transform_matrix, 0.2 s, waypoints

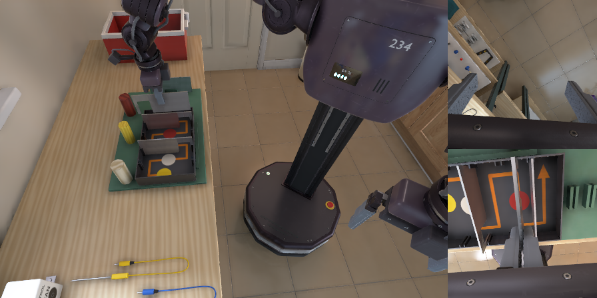R 316 -483 994, -2 2 -100, -79 -61 1, 3. L 451 149 1107, 0 0 -100, 0 100 0, 110. Base. Camera 690 -22 1500, -50 -31 -80, -54 84 1
right matrix: 0.612 -0.791 -0.023 0.316 -0.790 -0.612 0.020 -0.483 -0.030 0.006 -1.000 0.994; gripper: 0.003
left matrix: -1.000 0.000 -0.002 0.451 0.000 1.000 0.002 0.149 0.002 0.002 -1.000 1.107; gripper: 0.110
base: 0.000 0.000 0.000

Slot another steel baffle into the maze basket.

right matrix: 0.613 -0.790 -0.025 0.359 -0.789 -0.613 0.027 -0.451 -0.036 0.003 -0.999 0.994; gripper: 0.000
left matrix: -1.000 0.000 -0.003 0.451 0.000 1.000 0.001 0.149 0.003 0.001 -1.000 1.107
